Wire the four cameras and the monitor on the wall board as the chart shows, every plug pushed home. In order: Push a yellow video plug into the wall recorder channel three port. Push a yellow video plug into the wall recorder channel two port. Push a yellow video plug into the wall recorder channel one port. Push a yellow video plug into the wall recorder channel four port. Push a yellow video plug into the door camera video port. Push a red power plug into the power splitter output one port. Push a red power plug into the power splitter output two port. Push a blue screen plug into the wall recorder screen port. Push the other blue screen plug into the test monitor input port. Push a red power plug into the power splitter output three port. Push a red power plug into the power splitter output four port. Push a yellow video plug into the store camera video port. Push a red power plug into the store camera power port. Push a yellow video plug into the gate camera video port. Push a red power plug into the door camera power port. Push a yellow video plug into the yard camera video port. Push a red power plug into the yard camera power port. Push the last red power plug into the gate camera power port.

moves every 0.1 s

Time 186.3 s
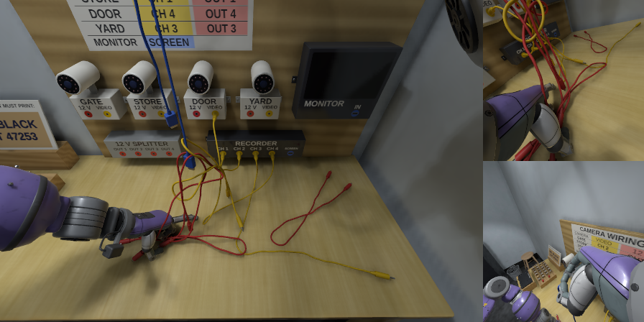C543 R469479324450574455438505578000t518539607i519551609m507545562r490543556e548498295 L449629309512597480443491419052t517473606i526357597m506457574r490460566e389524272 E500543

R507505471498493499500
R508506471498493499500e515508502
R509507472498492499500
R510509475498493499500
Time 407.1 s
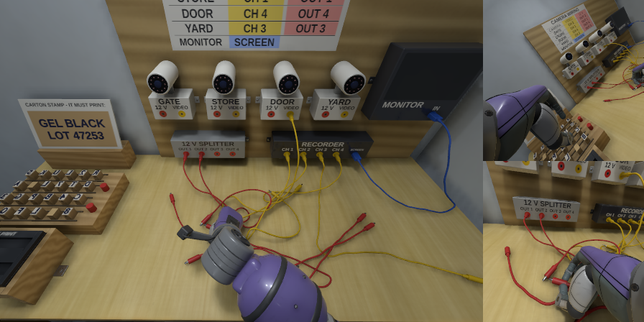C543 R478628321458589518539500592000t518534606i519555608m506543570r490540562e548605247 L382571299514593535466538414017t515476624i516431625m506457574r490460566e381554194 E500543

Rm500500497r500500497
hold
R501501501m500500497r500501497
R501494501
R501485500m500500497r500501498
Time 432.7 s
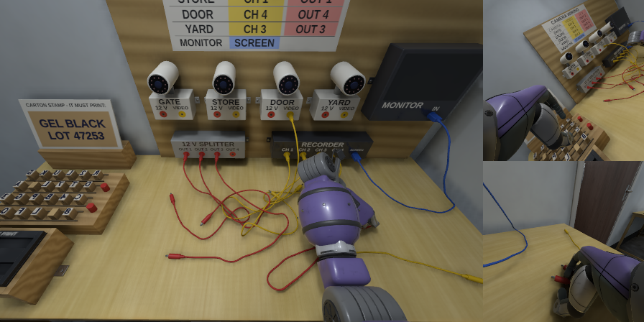C543 R578627332537589527561499421013t517527607i518566607m507544574r490540566e543596266 L382572300514593535466538414017t515476624i516431625m506457574r490460566e381554194 E500543

R499503499
R499500500i498500501
R498500502501500501500
R496501504
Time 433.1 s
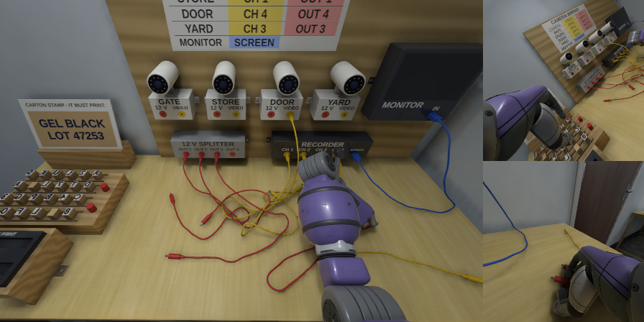C543 R578626332536589527562499421013t517527607i517566608m507544574r490540566e542596266 L382572299514593535466538414017t515476624i516431625m506457574r490460566e381554194 E500543

R495502506
R496503506e502497504
R498504504i500500499e505498503
R499504502e504499502
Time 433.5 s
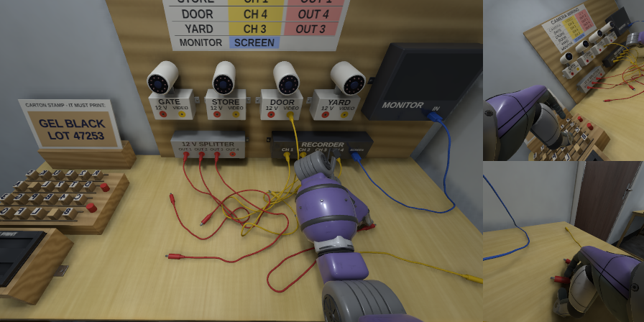C543 R576628334536589528562500421013t517527607i517566608m507544574r490540566e543595268 L382572300513593535466538414017t515476624i516431625m506457574r490460566e381554194 E500543

Re502500501
R499501501
hold
R500501500
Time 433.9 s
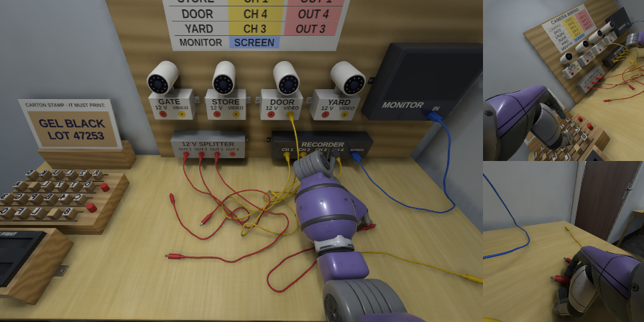C543 R576628335536589528562500421012t518528606i517566607m507544574r490540566e543594268 L382572300514593535466538414017t515476624i516431625m506457574r490460566e381554194 E500543

hold
hold
R500501500t500502500i500498500
Rt500505500i501496500
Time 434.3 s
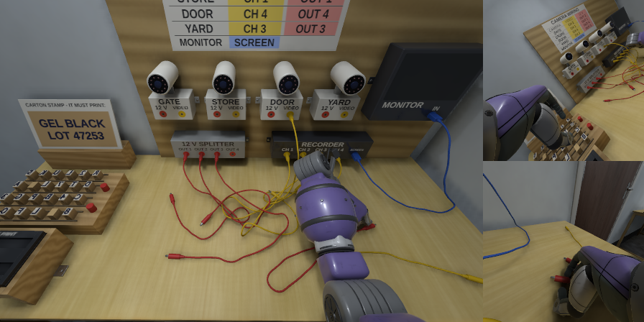C543 R576628335536589528562500421012t518528606i517566607m507544574r490540566e543594268 L382572300514593535466538414017t515476624i516431625m506457574r490460566e381554194 E500543

hold
Ri500496500
Ri500496500
Rt499501500i500496500
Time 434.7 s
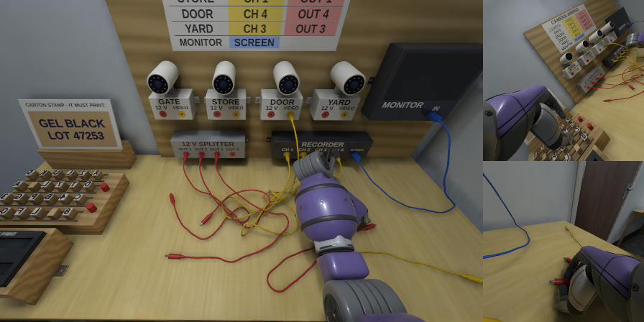C543 R576628335536589528562500421005t518532606i518561607m507544574r490540566e543594268 L382572300514593535466538414017t515476624i516431625m506457574r490460566e381554194 E500543

Rt499502500i500496500
Rt499503500i500496500
Rt500501500i500500501
Rt500503498i501496498r500500499
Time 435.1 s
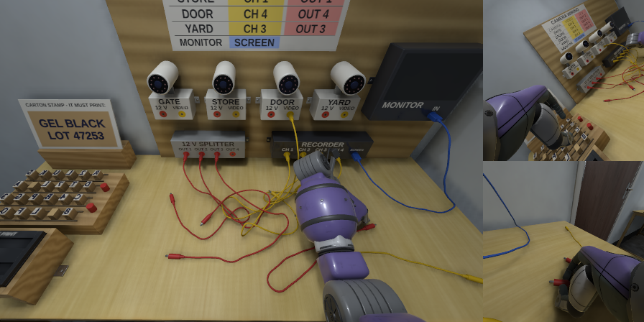C543 R576628335536589528562500421003t518534606i518558608m507544574r490540566e543594268 L382572300514593535466538414017t515476624i516431625m506457574r490460566e381554194 E500543

Rt501508496i502492496m500500497r500500497
Rt501511495i502489495
Rt500507497i501494497m500500497r500500497
Rt500504499i500497499m500500497r500500497
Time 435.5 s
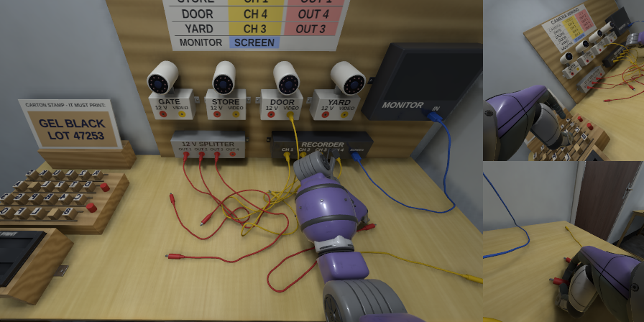C543 R576628335536589528562500421000t518535606i519556607m507544570r490540563e543594268 L382572300514593535466538414017t515476624i516431625m506457574r490460566e381554194 E500543

Rt500504498m500500497
Rm500500497r500500497
Rm500500497r500500497
Rm500500497
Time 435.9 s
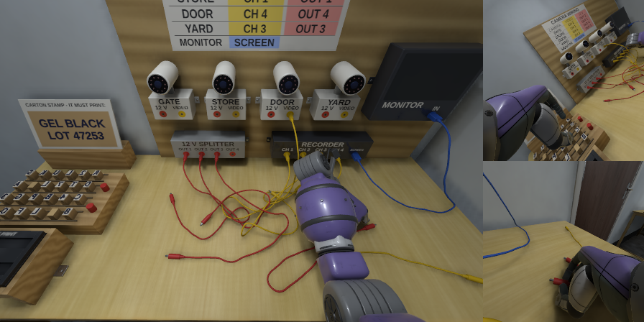C543 R576628335536589528562500421001t518535606i519557607m507544567r490540559e543594268 L382572300514593535466538414017t515476624i516431625m506457574r490460566e381554194 E500543

R500499500m500500497r500501497
R500491500m500500497e494499501
R500483501e487497502
R500478501m500501498r500501499e484496504
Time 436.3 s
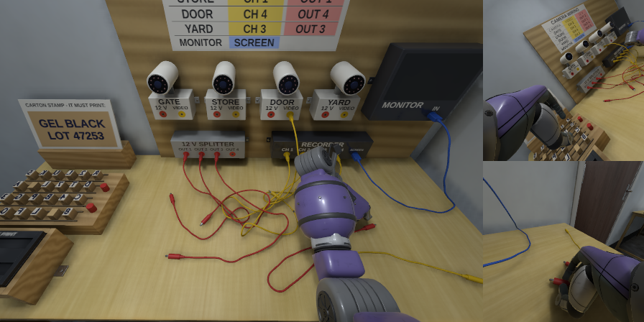C543 R576623335535589528562500421001t518535606i519557607m507544563r490541557e540594268 L382572300513593535466538414017t515476624i516431625m506457574r490460566e381554194 E500543

R500478500e485496504
R500486499e491497502
hold
hold
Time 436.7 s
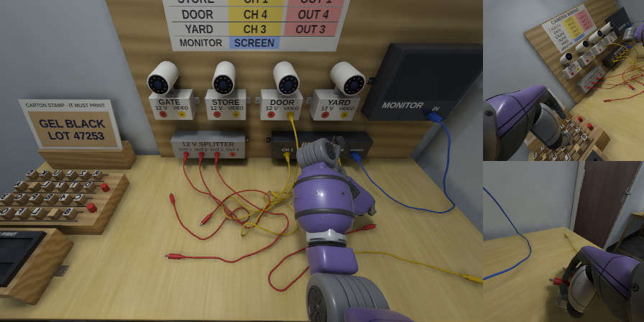C543 R576618335536589528562500421001t518535606i519557607m507545562r490542556e536593269 L382572300513593535466538414017t515476624i516431625m506457574r490460566e381554194 E500543

hold
R497490500501499501500e493499501
R492480499503498503500e485498500
R478480497507494509500
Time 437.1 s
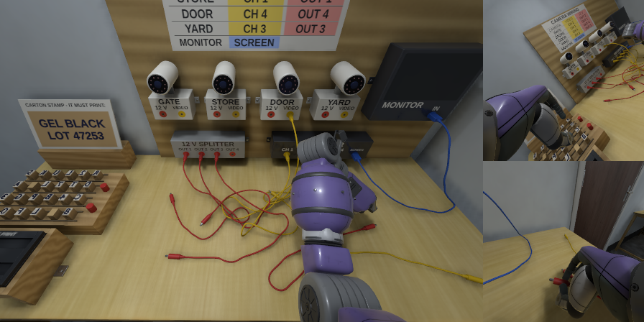C543 R573613335531589532564505423001t518535606i519557607m507545562r490542556e533592269 L382572300513593535466538414017t515476624i516431625m506457574r490460566e381554194 E500543

R464486496512490514500
R457489495515488517500e478509478
R454488495516488519500i501495497r500501500e482509477
R452489496516487519500t500506498i501494497e485507479
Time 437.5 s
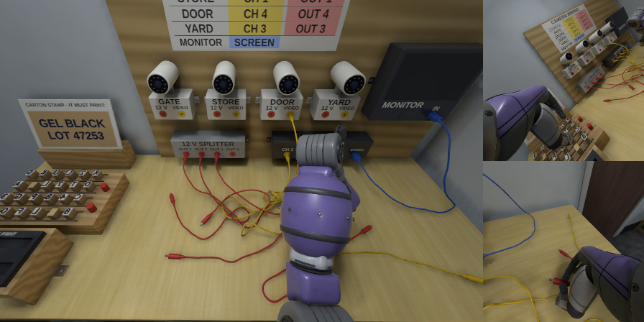C543 R553607333500584555570539440001t518535606i519557607m507545562r490543556e524596260 L382572300514593535466538414017t515476624i516431625m506457574r490460566e381554194 E500543

R451490500515486519500t500507497i501493496e490506481
R449491505513486518500t500508496e498505487
R447491510511485516500t501509495i502492495e507505494
R447493516507485513500t501510495i502491495e515503504
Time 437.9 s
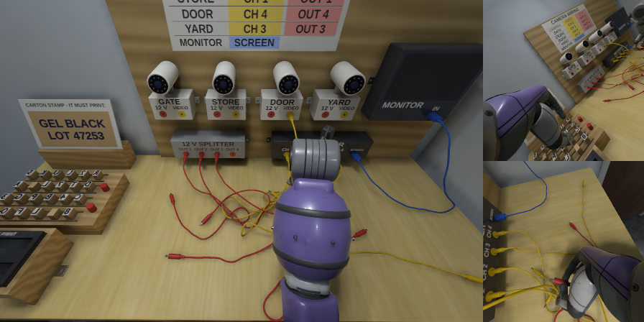C543 R532603335471570565568563462001t518535606i519556607m507545562r490543556e523598254 L382572300514593535466538414017t515476624i516431625m506457574r490460566e381554194 E500543

R448495521505485511500e519499514
R450497526502485508500i501490495e521494524
R451498530500486506500t501511495e521487533
R451499533499486505500e520480538
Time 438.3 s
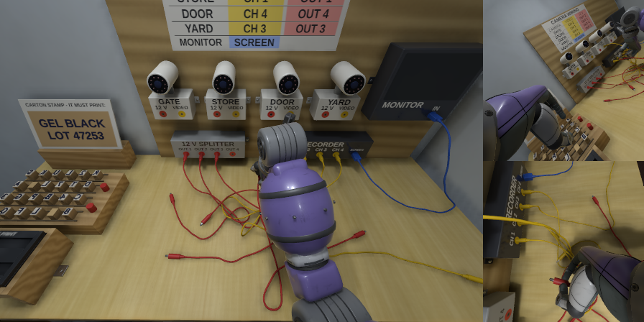C543 R505601347447562557565573481000t518535606i519556607m507545562r490543556e531595264 L382572299513593535466538414017t515476624i516431625m506457574r490460566e381554194 E500543

R454500533498486504500e516475539
R459504534498488503500e513472537
R467510533499490502500e510473532
R481518529500494502500e511478524
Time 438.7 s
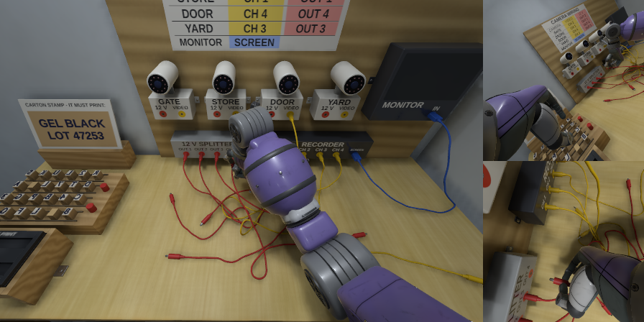C543 R487603360435561546565576491000t518535606i519556607m507545562r490543556e535584279 L382572299513593535466538414017t515476624i516431625m506457574r490460566e381554194 E500543

R495523525500498501500e511483517
R502521521e509486513
R503514516e507488510
R503508511
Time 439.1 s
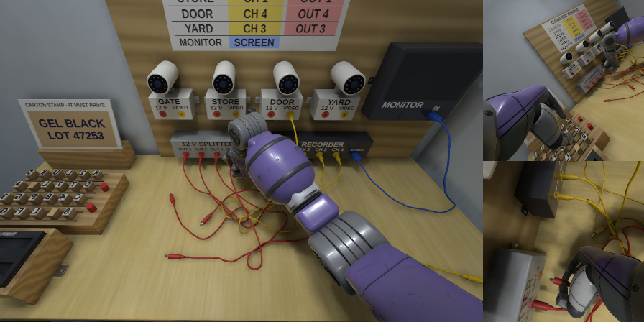C543 R486611368434560545564576491000t518535606i519556607m507545562r490543556e539578285 L382572299513593535466538414017t515476624i516431625m506457574r490460566e381554194 E500543

R502503506
Rt500507496i501493496
Rt500504498i501495498r500500499
hold
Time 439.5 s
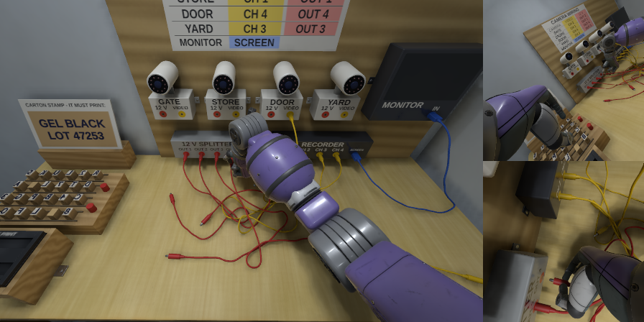C543 R486612369435560545564576491001t518535606i519556607m507545562r490543556e539577286 L382572300513593535466538414017t515476624i516431625m506457574r490460566e381554194 E500543

R501500500
R501500501t500506497i501495497
R501499504500499500500i501494497
R501498508500497501500t500507497i501493497
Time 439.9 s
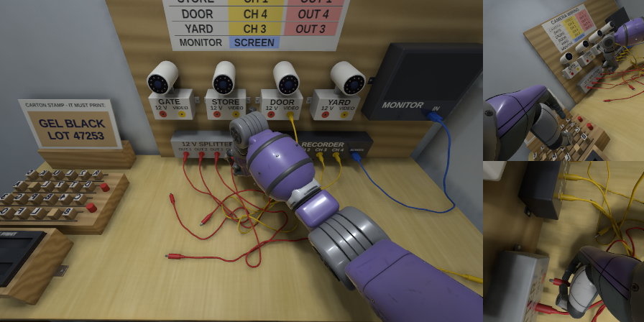C543 R487611370434560545564576492001t518535606i519556607m507545562r490543555e539576286 L382572300513593535466538414017t515476624i516431625m506457574r490460566e381554194 E500543

R501498509
R501499508499499500500e501490507
R500499507e502490507
R501499505e502492505
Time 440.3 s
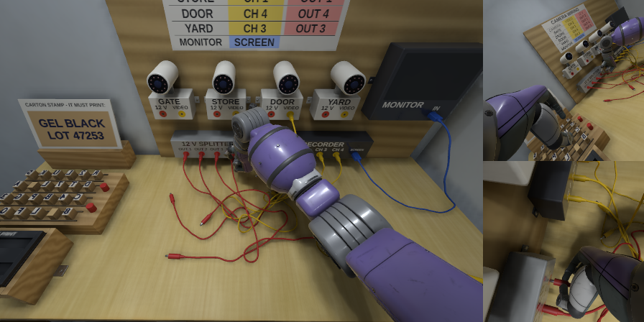C543 R487611373433561543564576492001t517535606i519556608m507545562r490543555e539572289 L382572299513593535466538414017t515476624i516431625m506457574r490460566e381554194 E500543

R501499504t502508496i502493496
R500500503501500500500t502510495i502491494r500500501
R500500502t502511495i502490494
Rt503512494i502488492
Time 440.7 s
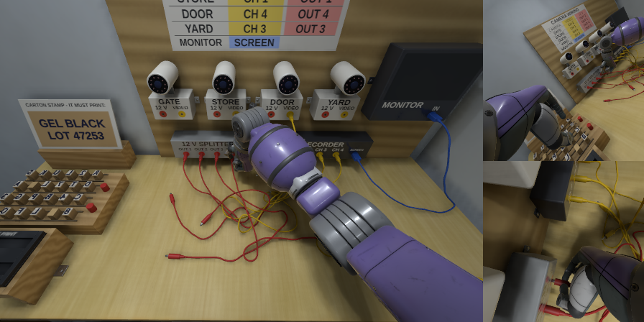C543 R487611374433560543564576493000t517535606i519556608m507545562r490543556e539571290 L382572300513593535466538414017t515476624i516431625m506457574r490460566e381554194 E500543

Rt503513493i503487491
Rt503515492i503486490
hold
hold
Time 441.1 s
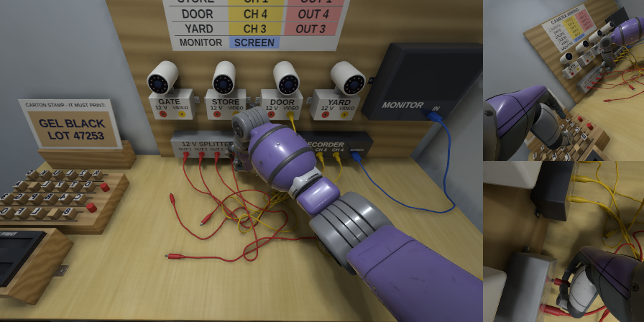C543 R487611374433560543564576493000t517535606i519556608m507545562r490543556e539571290 L382572300514593535466538414017t515476624i516431625m506457574r490460566e381554194 E500543

R500501501t503516491i504484489
Rt503518490i504483488
R501501502
R501500504
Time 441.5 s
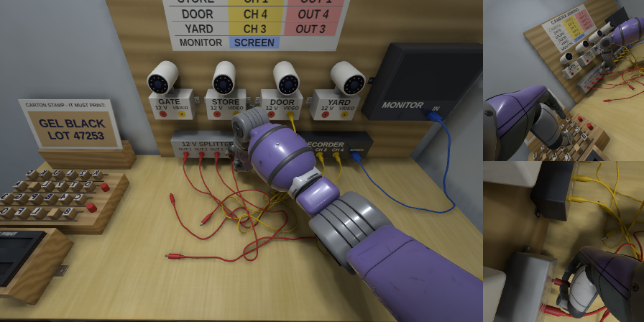C543 R487611374433560543564576493000t517536606i518556608m507545562r490543556e539571290 L382572300514593535466538414017t515476624i516431625m506457574r490460566e381554194 E500543

R500500505
R500499506e500492505
R501499507e502491506
R501498507e501491505
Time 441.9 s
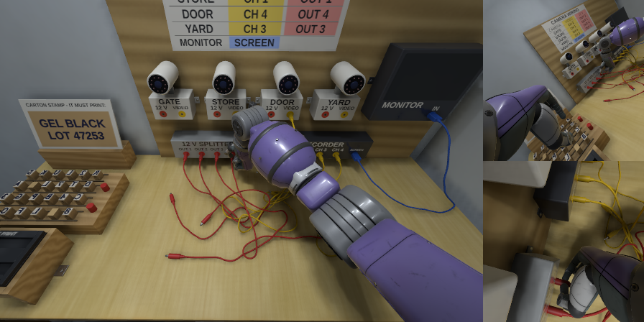C543 R487611375433560543564576493000t516536606i518556608m507545562r490543556e539569291 L382572300513593535466538414017t515476624i516431625m506457574r490460566e381554194 E500543

R501498507
R501498507
Rt505517490i504482486
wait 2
R501499503500500500500t503509496i502490494
R501500501t499500500i500499500
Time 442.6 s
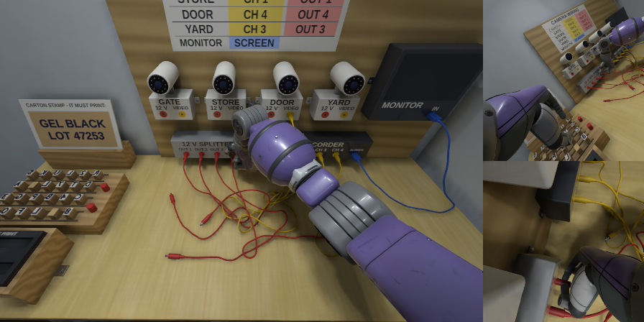C543 R487611376433561543564576493000t515536606i519557609m507545562r490543556e538568292 L382572300514593535466538414017t515476624i516431625m506457574r490460566e381554194 E500543

R501500500t500499500i500501500
R501499499t500498500i500502500
R505495495t500498500i499502500
R510490489t500497500i499503500
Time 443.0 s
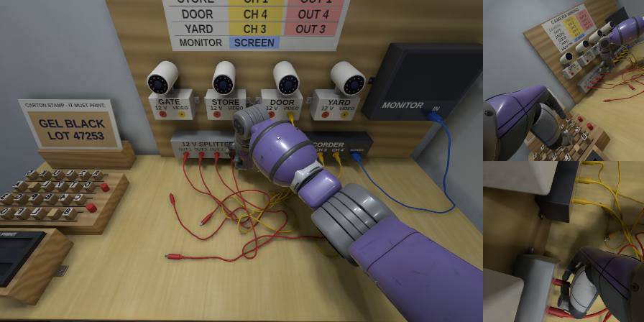C543 R487611375433560543564576493002t515535606i518559609m507545562r490543556e540569291 L382572300514593535466538414017t515476624i516431625m506457574r490460566e381554194 E500543

R513484481t501492501i499509499m500499504r500499504
R513480474500499500500t502494501i499507499m500498507r500498506
R514475467500497499500t502496500m500499508r500497507
R515474463501493498500m500499507r500499505e531510490
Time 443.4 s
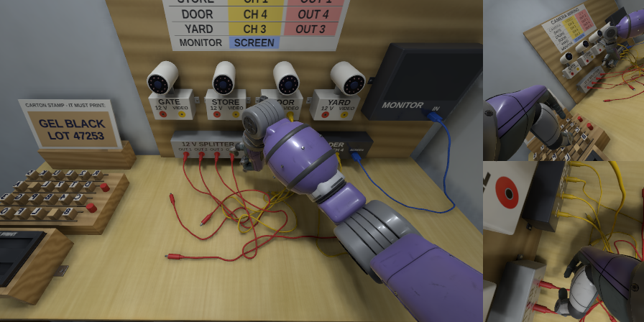C543 R494601364433561542565576494012t516528607i517566608m507543569r490541562e551575287 L382572300514593535466538414017t515476624i516431625m506457574r490460566e381554194 E500543

R520480466503484496500t501500500m499500505r500499504
R524488471504475493500
R525493476506471490500
R523496478507472489500
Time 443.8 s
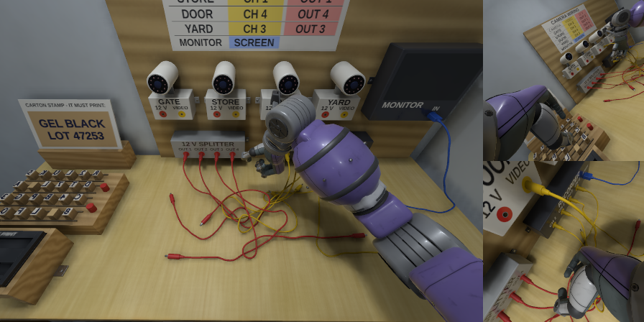C543 R502595352429564528569570516012t517528607i517567608m506543573r490540565e566576283 L382572300514593535466538414017t515476624i516431625m506457574r490460566e381554194 E500543

R521498476509474487500m500500501
R518499475512478485500
R514500474516483483500
R510501473518487482500e525497486
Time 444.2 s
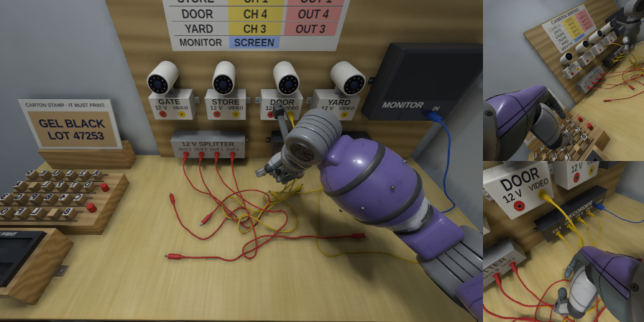C543 R512595339439577516570544556012t517528607i517567608m506543574r490540566e580576277 L382572300514593535466538414017t515476624i516431625m506457574r490460566e381554194 E500543

R507502473520490481500
R506504473521491480500
R505504473521491481500
R505504473521492481500
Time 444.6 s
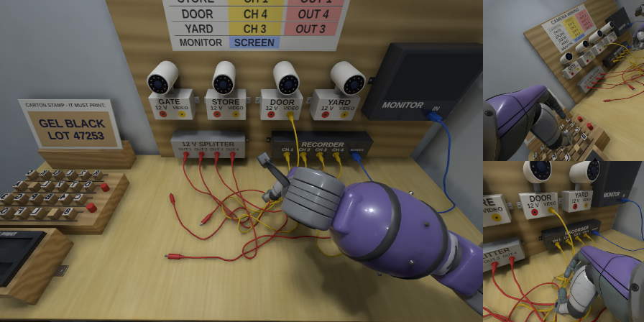C543 R516596328459584534568503574012t517528607i517567608m506543574r490540566e588576271 L382572300514593535466538414017t515476624i516431625m506457574r490460566e381554194 E500543

R506505473522492481500
R506505473522492481500e511503486
R506505473521492481500e510502487
R506505473522491481500e509504485
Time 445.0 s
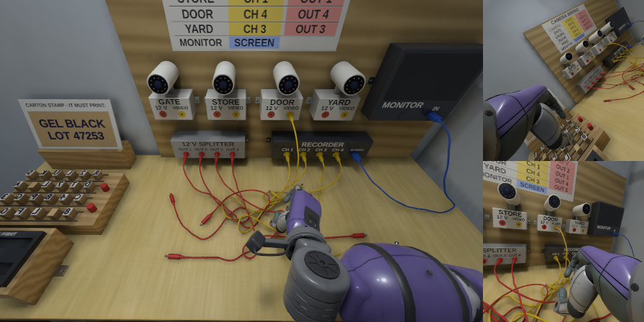C543 R519598318475580555555465576012t517528607i517567608m506543574r490540566e592578265 L382572300514593535466538414017t515476624i516431625m506457574r490460566e381554194 E500543

R506506473522491481500e509505482
R507506473522492481500e510508475
R507506473522492481500e510506474
R507507473522492481500e510503479
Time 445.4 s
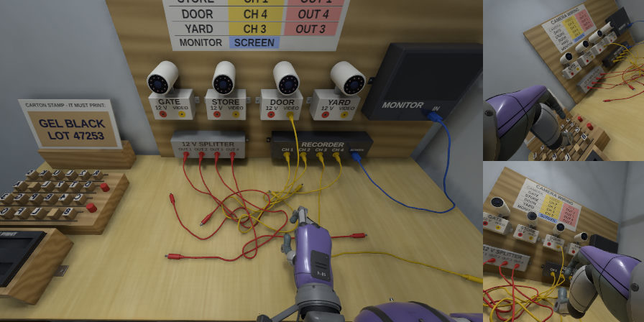C543 R523600306488561579527426561012t517528607i517567608m506543574r490540566e596580255 L382572300514593535466538414017t515476624i516431625m506457574r490460566e381554194 E500543

R507506475522492482500e510499485
R506506477520492483500e509498489
R505505482515494487500
R504503488510496491500
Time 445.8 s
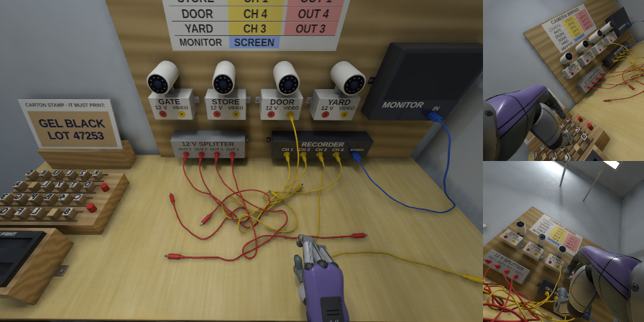C543 R526602296491538592501408539012t517528607i517567608m506543574r490540566e600580250 L382572299514593535466538414017t515476624i516431625m506457574r490460566e381554194 E500543

R502501494505498495500
R501500499502499499500
hold
hold
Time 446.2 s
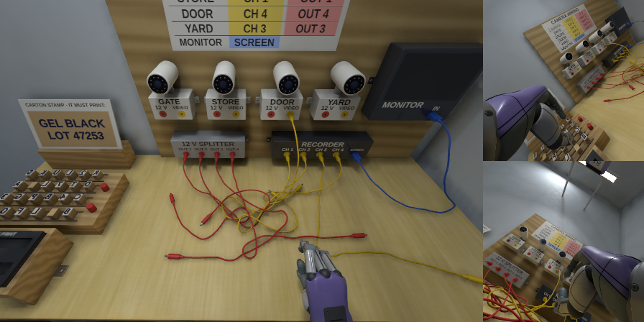C543 R527602295490534594497406534012t517528607i517567608m506543574r490540566e601579249 L382572299514593535466538414017t515476624i516431625m506457574r490460566e381554194 E500543

R499500500
Le502509503
R500500500 Le505519507
Le506522509
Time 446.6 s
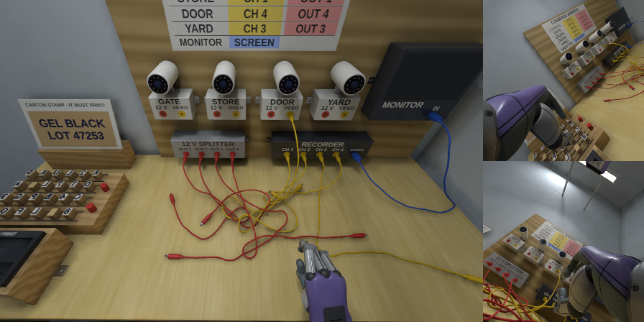C543 R526602295490534594497406534012t517528607i517567608m506543574r490540566e601579249 L382572300513593535466538414017t515476624i516431625m506457574r490460566e382558195 E500543

Le507523511
Le507523512
Le507521513
Le506516511
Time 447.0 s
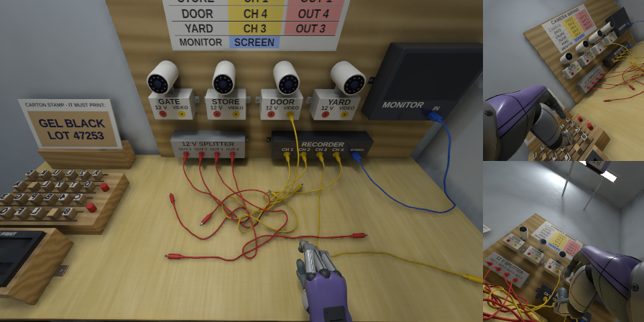C543 R526602295490534594497406534012t517528607i517567608m506543574r490540566e601579249 L382572300514593535466538414017t515476624i516431625m506457574r490460566e385568200 E500543

hold
hold
hold
B500498500
B500493500
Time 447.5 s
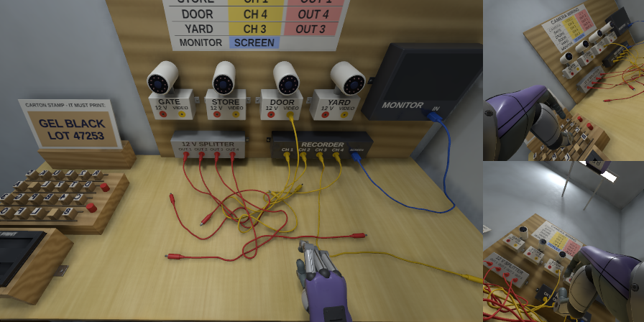C543 R526602295490534594497406534012t517528607i517567608m506543574r490540566e601579249 L382572300514593535466538414017t515476624i516431625m506457574r490460566e386570202 E500543

B500486499
B499479499
B499473499
B499469499
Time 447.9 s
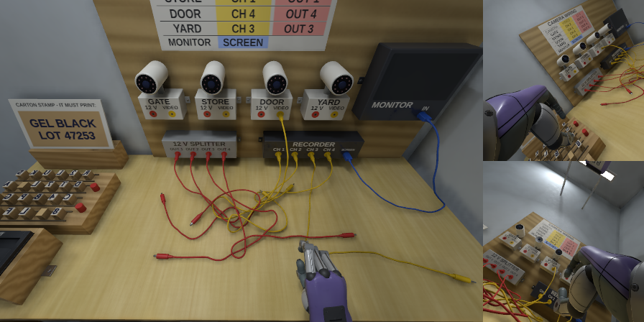C543 R526602295491534594497406534012t517528607i517567608m506543574r490540566e601579249 L382572300514593535466538414017t515476624i516431625m506457574r490460566e386570202 E500543

B500469499
B500470499
B499472499
B499478499
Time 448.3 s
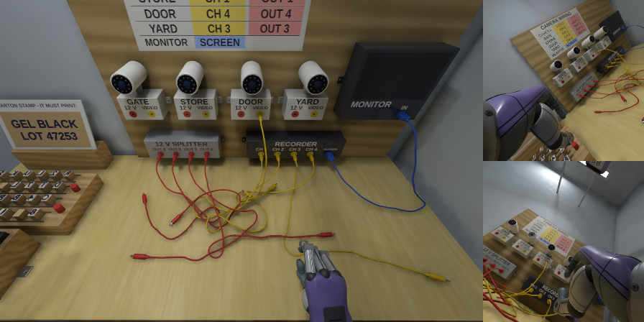C543 R526602295490534594497406534012t517528607i517567608m506543574r490540566e600579249 L381572299513593535466538414017t515476624i516431625m506457574r490460566e385570201 E500543

B500484499
B500492500
hold
hold
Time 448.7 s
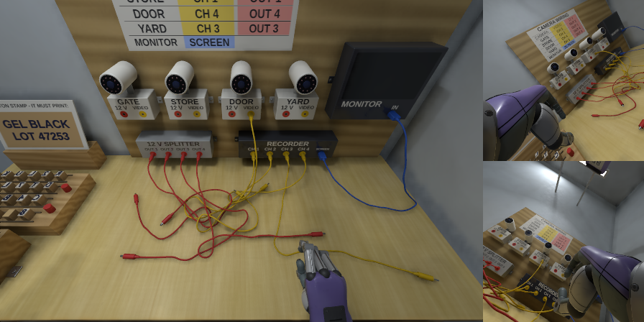C543 R526602295490534594497406534012t517528607i517567608m506543574r490540566e600579249 L381572299513593535466538414017t515476624i516431625m506457574r490460566e385570201 E500543

hold
hold
hold
hold
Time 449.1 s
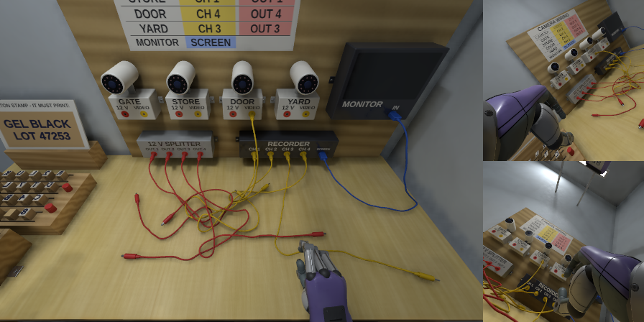C543 R526602295490534594497406534012t517528607i517567608m506543574r490540566e601579249 L382572300514593535466538414017t515476624i516431625m506457574r490460566e386570202 E500543

hold
Lt500502501i499497501
Lt499510502i499491502
Lt500520502i499477502
Lt500529499i500473499
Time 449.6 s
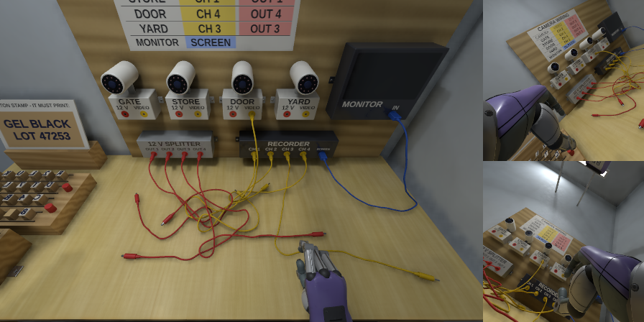C543 R526602295490534594497406534012t517528607i517567608m506543574r490540566e601579249 L382572300514593535466538414040t515490626i514414628m506457574r490460566e386570202 E500543

Lt501524498i501475497
Lt501516497i501486496
Lt500508498
Lt500504499
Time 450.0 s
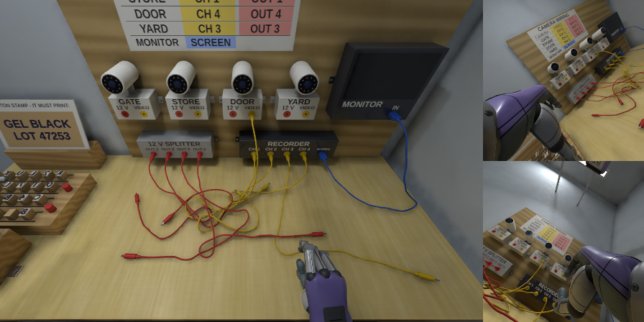C543 R526602295490534594497406534012t517528607i517567608m506543574r490540566e601579249 L382572300514593535466538414068t515510624i515398625m506457574r490460566e386570202 E500543

hold
hold
L511503504498496497500t500496501i500504500
L525507509497492493500t500491501i500510500
L539511514495488489500t500489501i500510500
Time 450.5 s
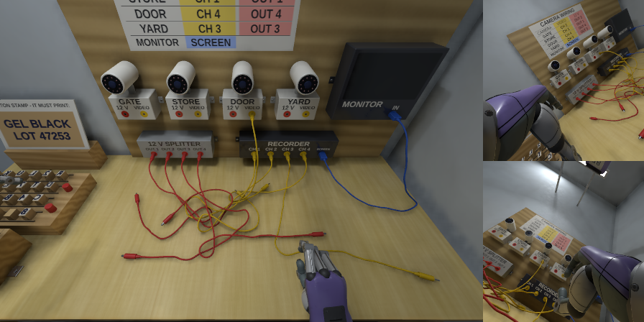C543 R526602295490534594497406534012t517528607i517567608m506543574r490540566e601579249 L389574302517593533476537410059t515506624i515407627m506457574r490460566e386571201 E500543

L549513517493485487500t500488500
L556514519493483485500t500489495i500507491
L559515520493482484500t500488488i500511483
L559515519494483486500t501488483i501511483e501510524
